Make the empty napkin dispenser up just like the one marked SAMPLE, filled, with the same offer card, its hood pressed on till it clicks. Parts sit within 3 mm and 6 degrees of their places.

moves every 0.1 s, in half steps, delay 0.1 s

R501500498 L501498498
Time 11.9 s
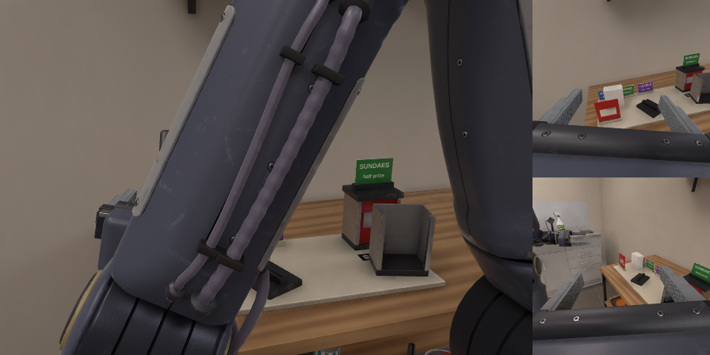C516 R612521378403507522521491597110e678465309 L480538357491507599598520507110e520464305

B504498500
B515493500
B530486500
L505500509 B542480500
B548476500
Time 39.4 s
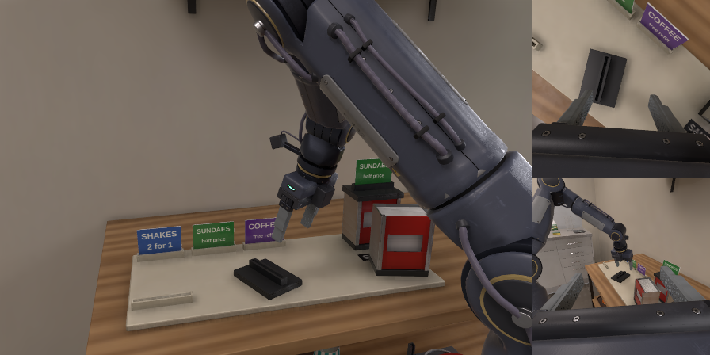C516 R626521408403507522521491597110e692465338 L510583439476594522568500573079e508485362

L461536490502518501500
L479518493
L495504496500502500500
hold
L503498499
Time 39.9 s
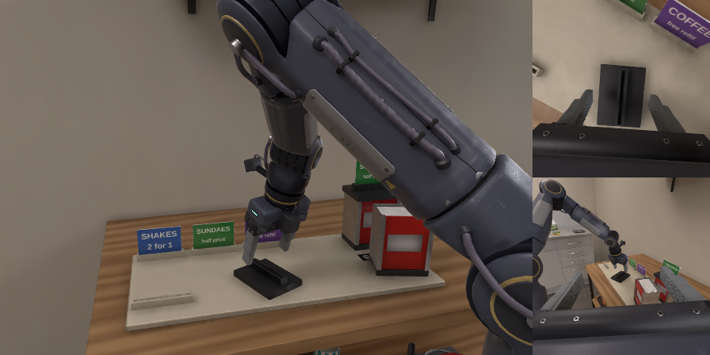C516 R626521409403507522521491597110e692465338 L500591437479594526578500563079e503489360

hold
hold
L503498499
hold
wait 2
L503518499500500500462
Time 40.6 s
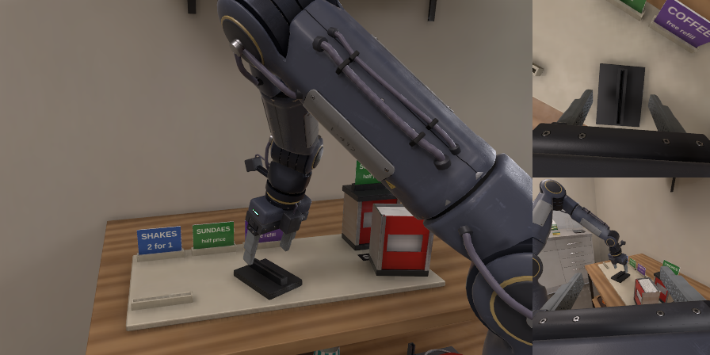C516 R626521409403507522521491597110e692465338 L501591437479595525577500563079e503489360

L503538499e484526517
L503548499
L501540498
L502522496
hold
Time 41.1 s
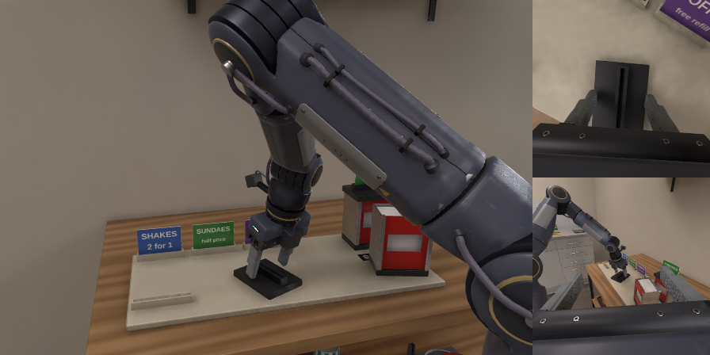C516 R626521409403507522521491597110e692465339 L501600437480595525577500563061e500494364

hold
L503500499500500500460
L501500498500500500460
L500500500500500500473
hold
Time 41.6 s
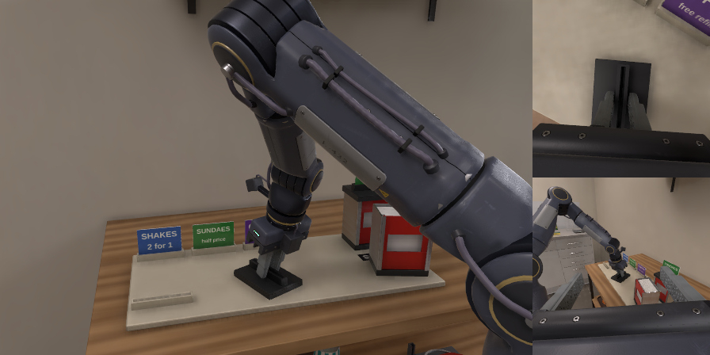C516 R626521408403507522521491597110e692465339 L501601437479595525578500563015e500494364

L501500498
hold
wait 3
L501476498500498500500
L503450499500492500500
L511416500502482501500
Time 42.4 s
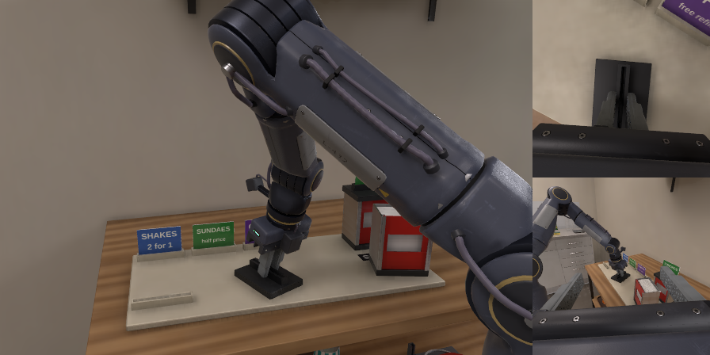C516 R626521409403507522521491597110e692465338 L501600437479595525577500564015e500493364

L526398500500474500500
L554388501500466500500
L579392503500462500500e545458495
L604410505500462500500
L618434504498462499500
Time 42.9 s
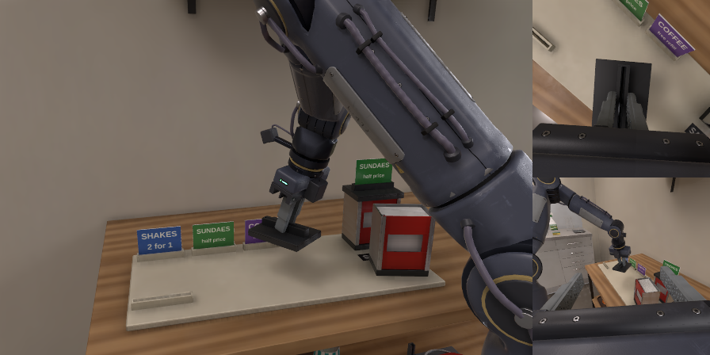C516 R626521408403507522521491597110e692465338 L511575437474594520559500581015e511481359

L631452508498462499500
L634470507500462500500
L638482506500462500500
L640488507500462500500e550524588
L634494507500462500500e554528588
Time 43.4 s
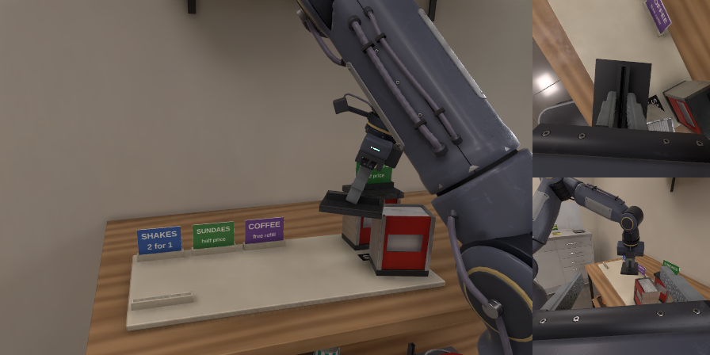C516 R626521409403507522521491597110e692465338 L544564439469594510529500596015e521480373

L620498505500466500500e559526577
L594498503500474500500
L565500501501482498500
L530500500501490498500
L510500498
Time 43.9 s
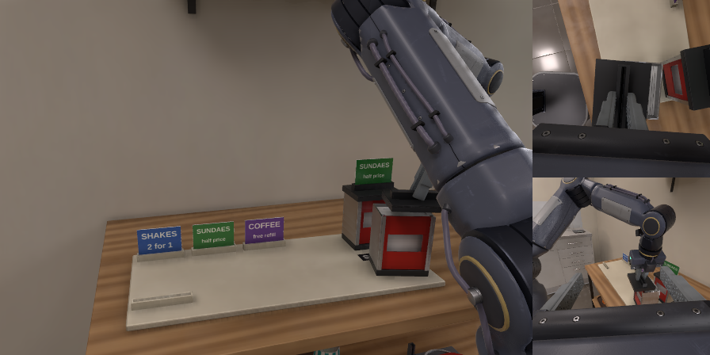C516 R626521409403507522521491597110e692465338 L572563441467594501502500600015e535486391

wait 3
L498498499
hold
L496498498
hold
hold
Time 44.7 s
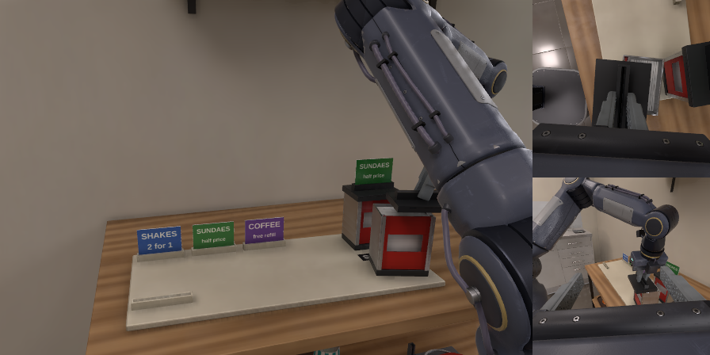C516 R626521409403507522521491597110e692465338 L573563441467595500501500600015e535486391

hold
L493498512
L484498528500502500500
L478504536
L476512537
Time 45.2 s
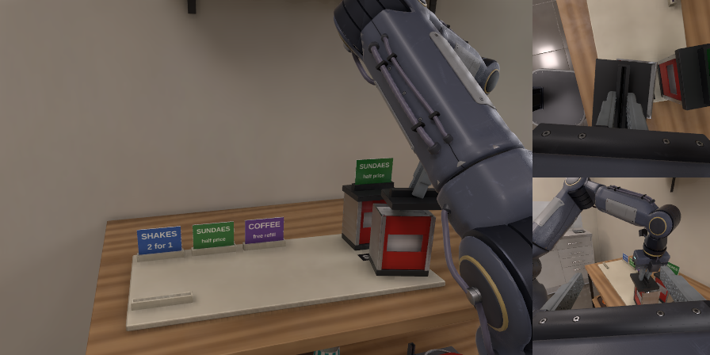C516 R626521409403507522521491597110e692465338 L571563445468595500502500600015e535487392

L483520525
L491524511
L499524502
L501518498
L501512498
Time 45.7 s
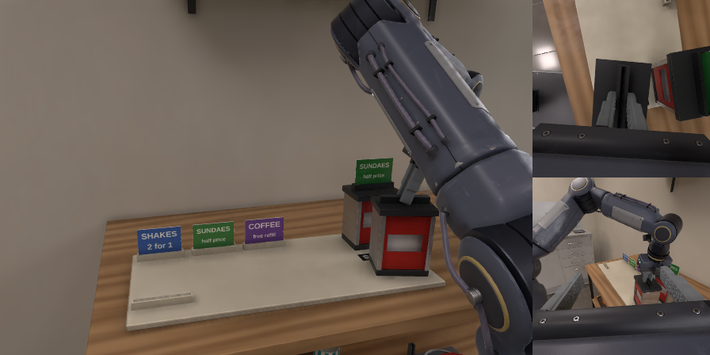C516 R626521409403507522521491597110e692465338 L568569450467595500502500600015e535490395

L499510497
L499510497
L499508497
hold
hold
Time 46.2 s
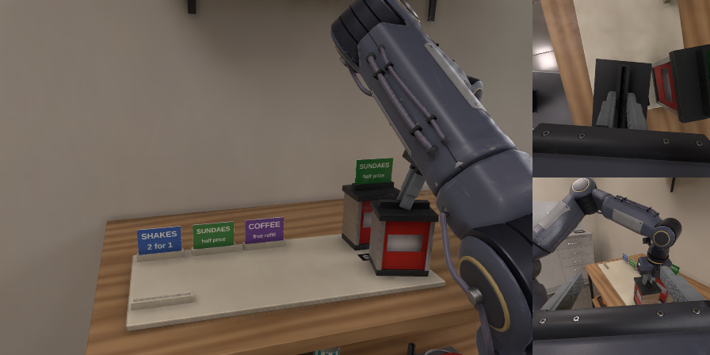C516 R626521408403507522521491597110e692465338 L568571450467594501502500600015e535491396

L499508497
L499514497
L499518497
L499522497
L499524497
L497520497
L497512497e492510503
L497502497
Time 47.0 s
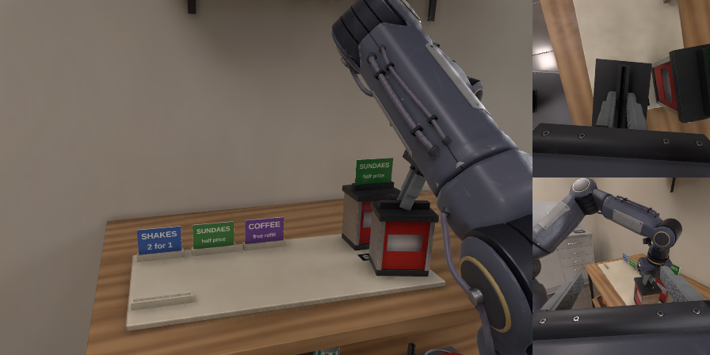C516 R626521408403507522521491597110e692465339 L568571450467594501502500600015e535492396

L497496497
L497492497
L497490497
L499490497500500500500
hold
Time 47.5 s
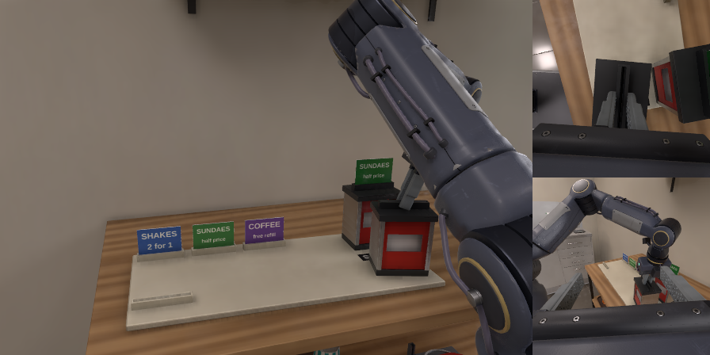C516 R626521409403507522521491597110e692465338 L568571450468595501502500600015e534492396

hold
hold
L502496496
L502500496500500500521
hold
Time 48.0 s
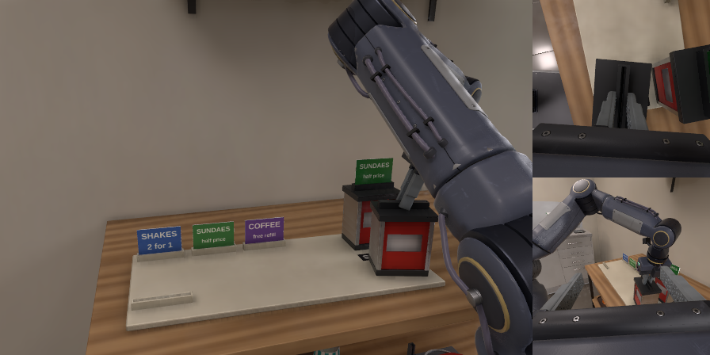C516 R626521409403507522521491597110e692465338 L568571450468595501502500600015e534492396

hold
hold
hold
hold
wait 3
L498480499500500500540
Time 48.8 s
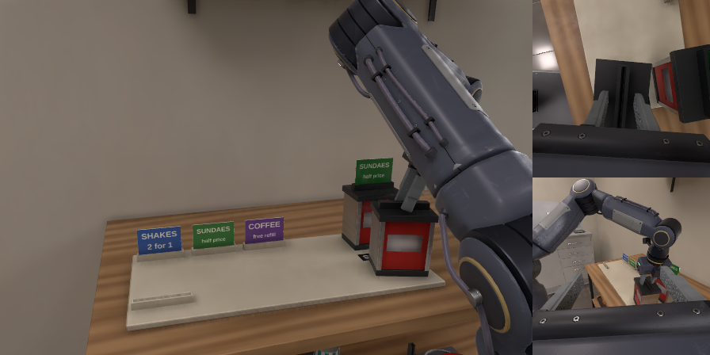C516 R626521409403507522521491597110e692465338 L568571450468595500502500600036e535492396

L496462498500500500540
L485452500502498501540
L465456500502496501540
L433470504500494500527
L405486508500492500500
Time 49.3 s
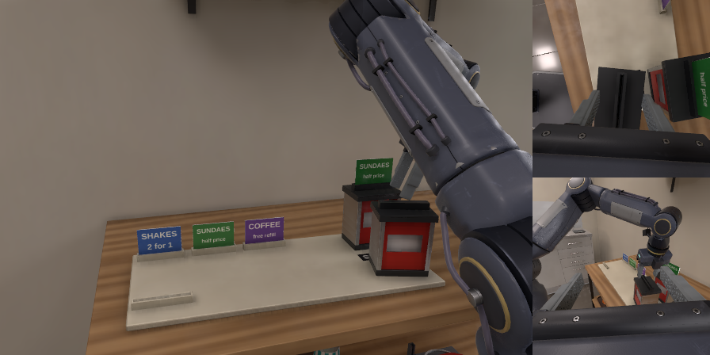C516 R626521408403507522521491597110e692465338 L565563450467594501501500600067e534489393

L385504510499492502500e454504476
L376514511499492502500e453510478
L376522511499490502500e456514481
L376526511501490503500
L378528511501490503500
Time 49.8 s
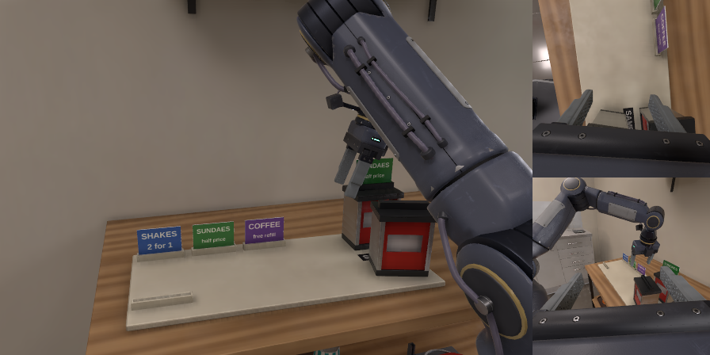C516 R626521409403507522521491597110e692465338 L536564453467594497493500600080e522489386

L376530511501490503500
L378532511502490501500
L379534510502492501500e464536502
L379532510501492503500e465542507
L381532510499490502500e469548513
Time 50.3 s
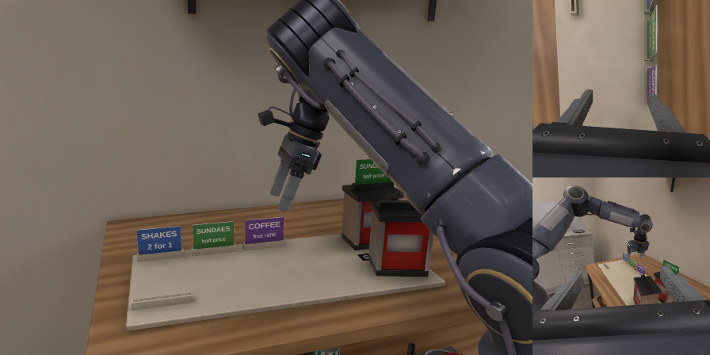C516 R626521409403507522521491597110e692465338 L500574457466594494484500599080e511498385

L385528510499490502500
L399524507501492503500
L422516506501494503500
L450510505
L473504502
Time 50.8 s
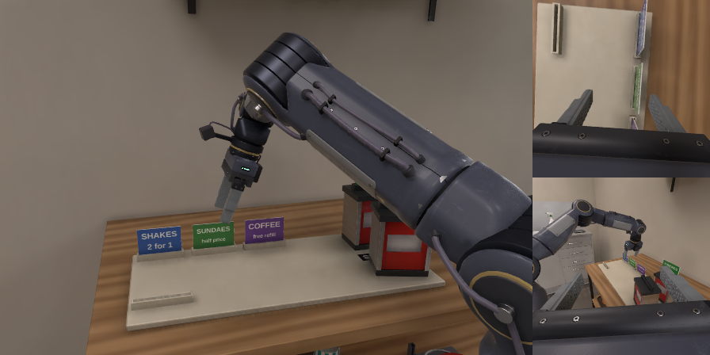C516 R626521409403507522521491597110e692465338 L476580459466594491477500597080e507507388

L492500499502500501500
hold
hold
hold
hold
L504496500
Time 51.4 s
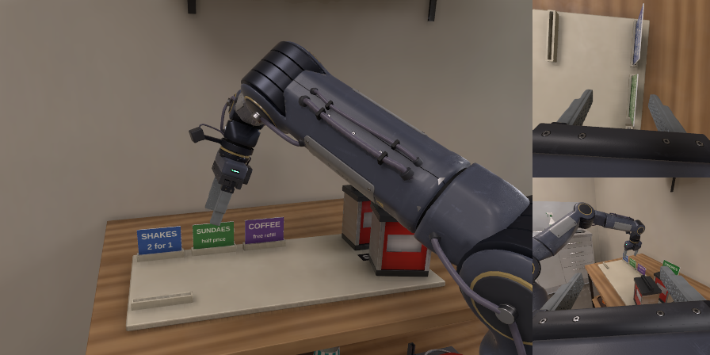C516 R626521408403507522521491597110e692465338 L472581459466594492476500597080e507509389

L506496500
hold
hold
hold
L495504517500498500460
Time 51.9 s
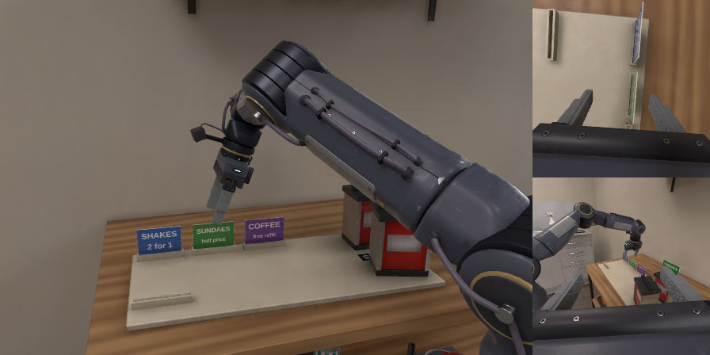C516 R626521409403507522521491597110e692465338 L473580460466594492476500597080e507509389

L492514534500498500460
L493532532500500500460
L497546518499500502460
L498550504499500502468
L503544499
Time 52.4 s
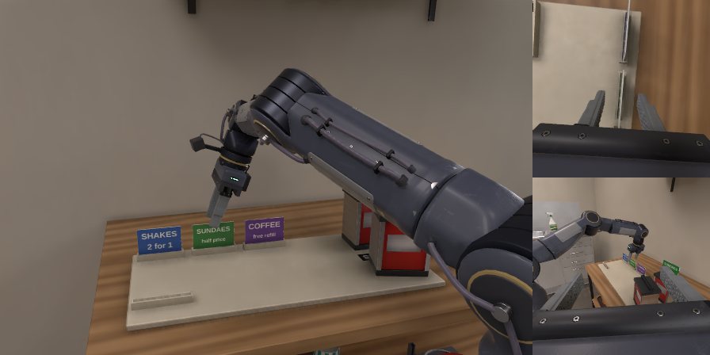C516 R626521409403507522521491597110e692465338 L471588466465593491475501597040e509517396

L501524498
hold
hold
L501496498502500501472
L501498498
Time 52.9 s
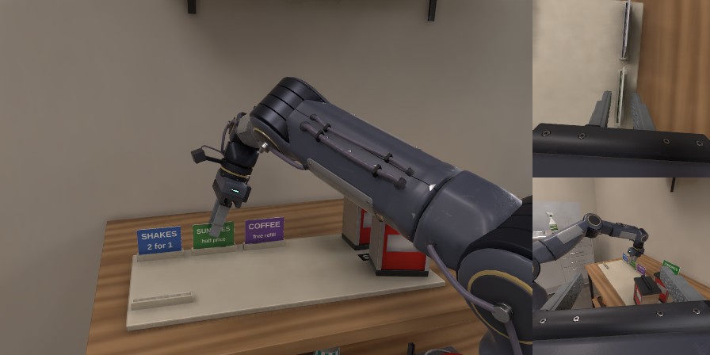C516 R626521408403507522521491597110e692465338 L471593466465593491475500597021e509520397

hold
hold
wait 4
L499498497
hold
hold
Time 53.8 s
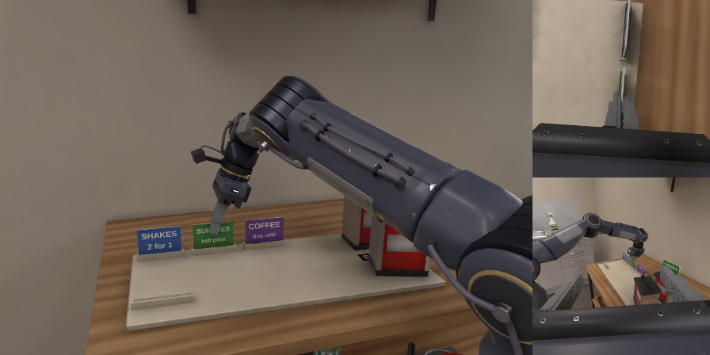C516 R626521409403507522521491597110e692465338 L471593466465593491475500597001e509520397

hold
L501480498
L502458496
L503434497500502500500e503478493
L506422496500504500500
L519402497500506500500
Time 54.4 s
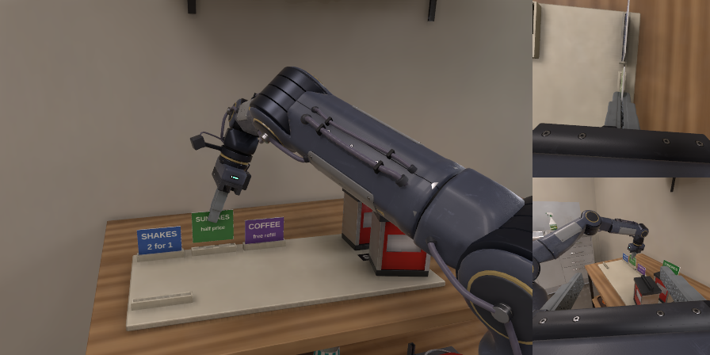C516 R626521409403507522521491597110e692465338 L471584466465593492476500597001e509517396

L536386496500508500500
L561386493500508500500
L580396490500508500500
L599414487500508500500
L611430484500508500500e525448478
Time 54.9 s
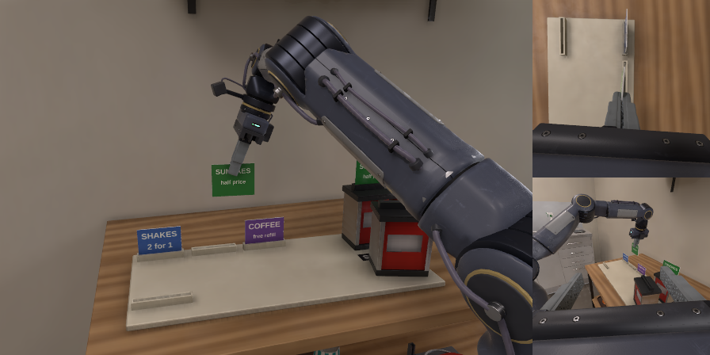C516 R626521408403507522521491597110e692465338 L485557464464593494483500599001e514501391

L623448482498508499500e523458482
L626462484498508499500
L631476484501508498500
L633484483501508498500
L631494482498508499500
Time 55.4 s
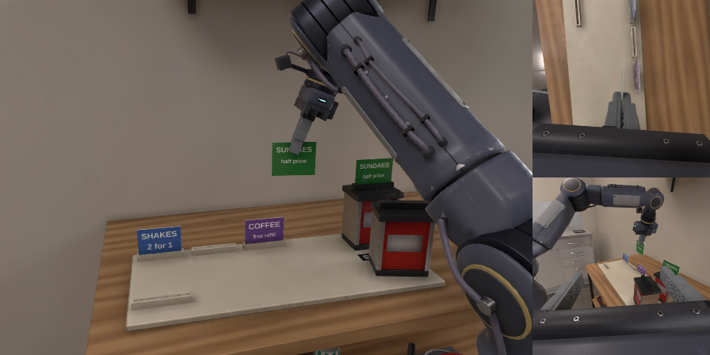C516 R626521409403507522521491597110e692465338 L517546460464593497491499600001e521489386

L631502484498508499500
L633508483500508500500e537498520
L631510482500508500500e537502524
L623514482498508499500e540506528
L608514485499508497500e540506528
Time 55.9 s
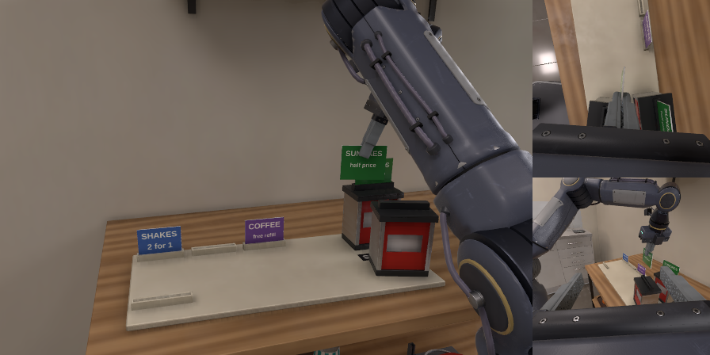C516 R626521409403507522521491597110e692465338 L554548456464593500499500600001e533486391

L583514488501506498500
L558510492
L528506495500502500500
hold
L499498497
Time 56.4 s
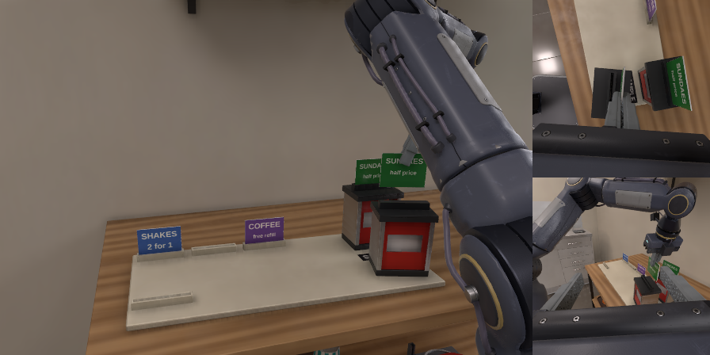C516 R626521409403507522521491597110e692465338 L568550454464593501502500600001e539487394

hold
L500498496499500497500
L496502483499500491500
L493506471500500485500
L494512474500500485500
L496520483500500489500
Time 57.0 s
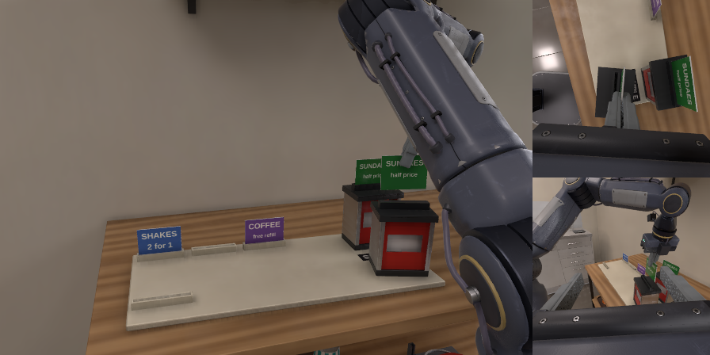C516 R626521409403507522521491597110e692465338 L567551452469595500502500600001e536486391

L499524491500500494500
L500522496
L498514499500500500500
L496508498500500504500
L499508497501500509500
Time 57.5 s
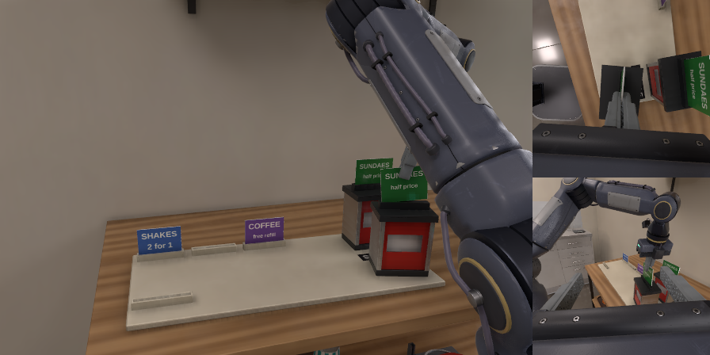C516 R626521409403507522521491597110e692465338 L567556450474597501502500600001e533486390

L501510498501500513500
L501514498499500513500
L501514498500498511500
L501510498
L499504497
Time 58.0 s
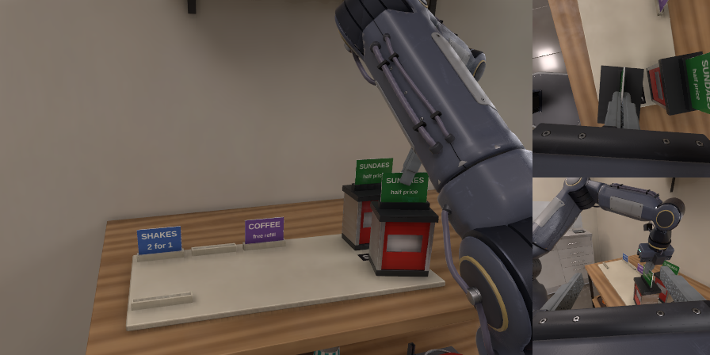C516 R626521409403507522521491597110e692465338 L568559450466594501502500600001e536487392

hold
hold
L497500497499500502521
hold
L497500497500500500500
hold
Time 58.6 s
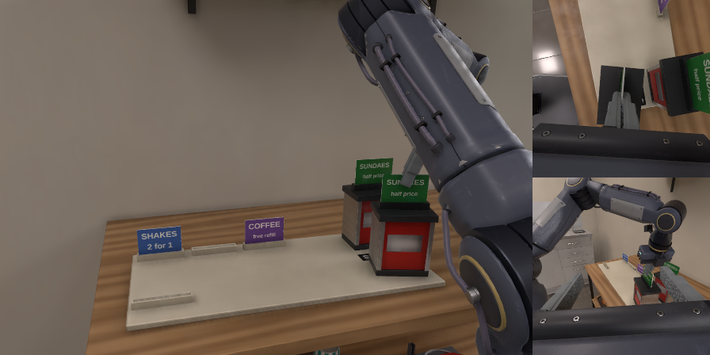C516 R626521409403507522521491597110e692465338 L568560450464593501502500600001e537487393

hold
hold
hold
hold
L501490498
L500474500
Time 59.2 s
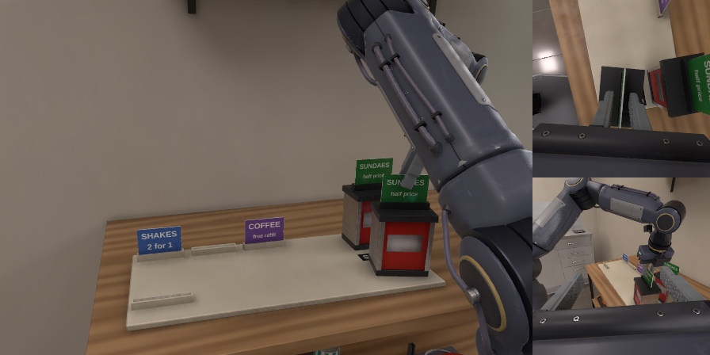C516 R626521409403507522521491597110e692465338 L567560449465594500502500600022e536487393

L501456498500500500540
L500446496500500500540
L499440487500500500540e496486483
L497432471500500500540
L495436446500500500537
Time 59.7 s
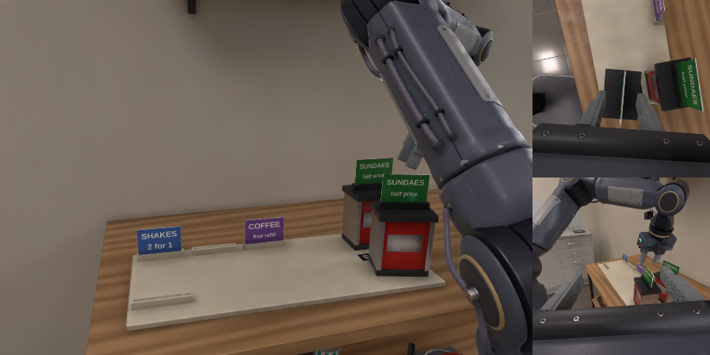C516 R626521409403507522521491597110e692465338 L567548448465594501502500600050e537484390

L494446417
L492464401
L490480400
L494492413
L495498435
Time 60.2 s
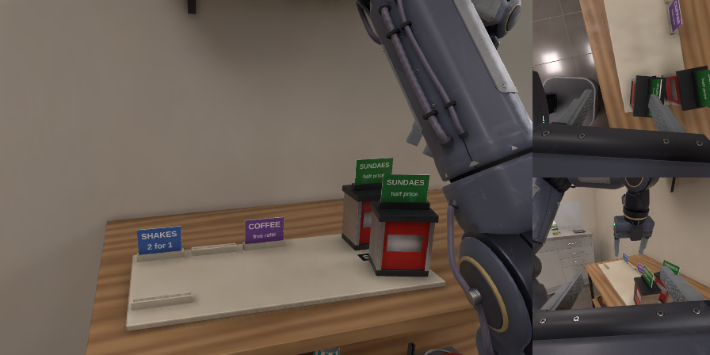C516 R626521408403507522521491597110e692465338 L566537427465594501502500600080e532474372

L497500460
hold
L499500493
L499500497
hold
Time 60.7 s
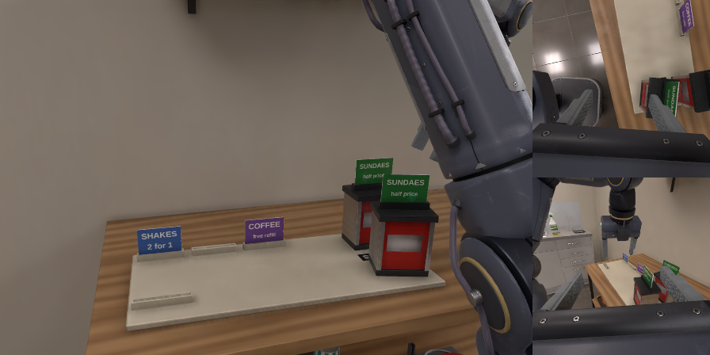C516 R626521409403507522521491597110e692465338 L565538420465594501502500600080e531471365

hold
hold
hold
hold
hold
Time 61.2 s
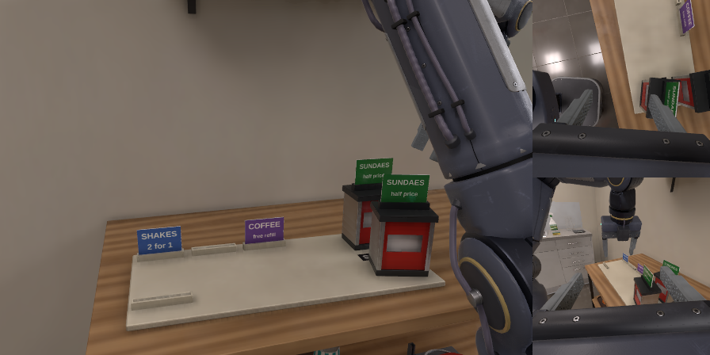C516 R626521409403507522521491597110e692465338 L565538420465594500502500600080e531471365

done
